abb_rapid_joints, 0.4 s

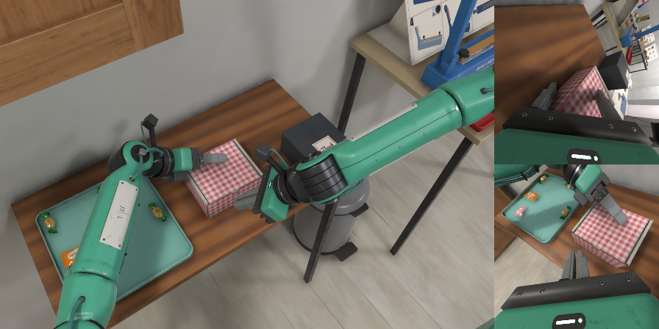R joints 121 29 -113 116 -109 42 61, 584 14 891, 53 46 -72, 66 -75 0, 4. L joints 92 23 -95 62 -37 58 -20, 746 1 848, -1 -82 -57, -67 -42 61, 78. Torso joints 411. Base. Camera 206 261 1651, 48 -33 -81, -56 -83 0
T_ROB_R: MoveAbsJ [120.6,28.7,-113.5,116.4,-108.6,41.9,60.8], vmax, fine, tool0;
T_ROB_R: g_MoveTo 4.5;
T_ROB_L: MoveAbsJ [92.3,23.1,-94.7,62.4,-37.0,57.7,-19.7], vmax, fine, tool0;
T_ROB_L: g_MoveTo 77.9;
Set_torso [411.4];
Set_base [0.0,0.0,0.0];

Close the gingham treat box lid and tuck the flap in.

T_ROB_R: MoveAbsJ [120.6,28.7,-113.4,116.3,-108.4,41.8,60.6], vmax, fine, tool0;
T_ROB_R: g_MoveTo 7.2;
T_ROB_L: MoveAbsJ [92.8,23.1,-94.8,62.1,-37.4,58.2,-19.5], vmax, fine, tool0;
T_ROB_L: g_MoveTo 77.2;
Set_base [0.1,-0.2,0.0];
